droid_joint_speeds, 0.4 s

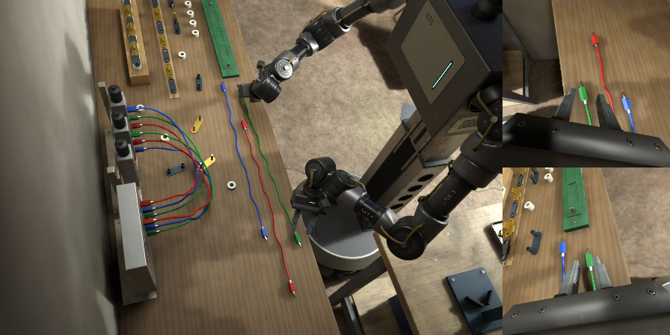R joints 26 22 -46 86 -12 -107 133, 516 -320 913, 15 -63 -76, -99 -10 -11, 25. L joints 24 25 -61 100 -8 -110 133, 457 254 913, 29 58 -76, 93 -35 10, 38. Torso joints 935. Base. Camera 838 646 2125, -20 -46 -87, -97 22 10

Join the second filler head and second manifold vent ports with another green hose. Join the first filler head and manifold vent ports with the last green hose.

[0.04, -0.12, 0.08, -0.45, -0.02, 0.15, -0.18, 0.78, -0.02, -0.11, 0.09, -0.38, 0.00, 0.14, -0.18, 0.65, 0.000, 0.000, 0.000, 0.000]
